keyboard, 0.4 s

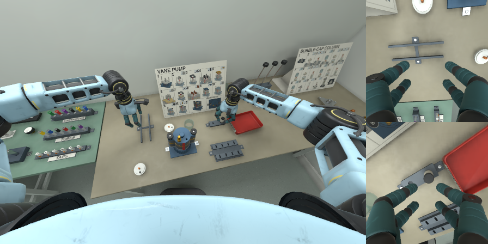R 234 579 401, 0 100 -1, 95 0 -30, 31, tips 18 -23 131, 19 24 131, -19 23 131, -19 -23 131. L -237 507 347, 0 100 0, 13 0 -99, 59, tips 18 38 131, 19 -37 131, -19 -38 131, -19 38 131. Base. Head 0 57. Camera 1447, 0 84 54, 100 0 0

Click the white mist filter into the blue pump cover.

R> d1 f1 w1
